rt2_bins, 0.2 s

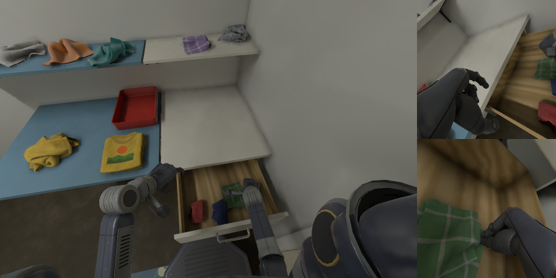R 363 -263 593, -5 -8 -100, 93 -36 -2, 0, tips 12 49 123, 21 48 125, 2 49 126, -12 47 121, -28 49 110. L 370 69 843, 14 -11 -98, -76 63 -18, 42, tips 12 -8 125, 21 -88 125, 6 -44 68, -10 -41 61, -21 -40 55. Base. Head -10 52. Camera 105 -21 1426, 61 -10 -79, -17 -98 -1

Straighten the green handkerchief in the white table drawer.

0 128 127 137 128 128 130 254 125 94 145 131 153 139 126 146 134 126 140 129 126 142 129 128 128 128 128 128 128 143 128 128 128 128 128 128 128 128 128 128 128 128 128 128 128 128 128 128 128 128
